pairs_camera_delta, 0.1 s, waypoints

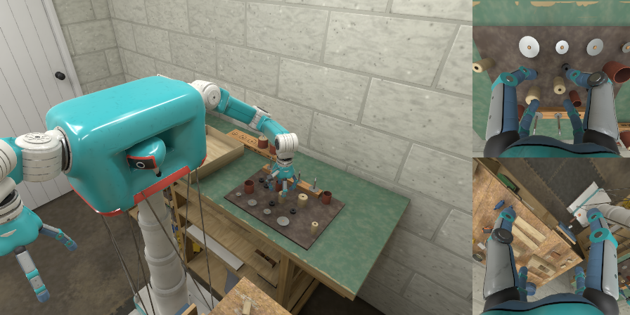R -364 194 506, -4 86 51, 68 -35 64, 126, tips 0 -73 123, 72 0 123, 0 72 123, -72 0 123. L 181 123 1156, 1 82 58, -100 4 -4, 63, tips 0 38 123, 38 0 123, 0 -38 123, -38 0 123. Base. Camera 901, -1 -82 -58

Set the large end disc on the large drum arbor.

R: position x=+1 y=+0 z=+0 rotation rx=+0.6 ry=-0.1 rz=-0.1 | L: position x=+4 y=+38 z=-31 rotation rx=-0.1 ry=+0.2 rz=-0.2 grip=-1 thumb thumb_x=+0 thumb_y=+0 thumb_z=+0 index index_x=+0 index_y=+0 index_z=+0 middle middle_x=+0 middle_y=+0 middle_z=+0 ring ring_x=+0 ring_y=+0 ring_z=+0 | base forward=+1 left=+0 turn_left=+0.0
